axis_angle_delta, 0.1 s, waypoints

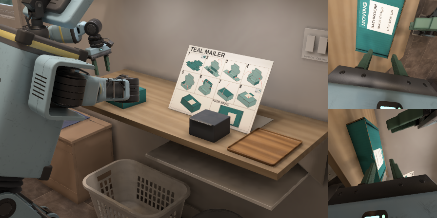R 473 174 98, 97 16 -18, 18 2 98, 40. L 540 268 137, 10 -8 -99, -100 1 -10, 53. Base. Camera -548 -1352 738, 62 68 -38, 73 -68 -2

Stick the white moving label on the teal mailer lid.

right position: 0.1 0.0 0.0; rotation: -0.26 0.33 0.91 0.6
left position: 0.0 7.0 2.7; rotation: -0.65 -0.76 0.00 5.3; gripper: 7.1
base: 0.0 0.0 0.0
